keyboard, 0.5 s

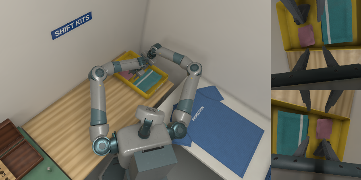R 194 1306 1216, -34 94 8, -72 -31 62, 50. L 124 1306 1119, -14 94 32, 75 31 -58, 51. Base. Camera 2253, 9 80 59, 99 -11 0

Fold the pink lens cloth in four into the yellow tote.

R> d16 r36 s9 z14 L> a21 r36 s70 z13
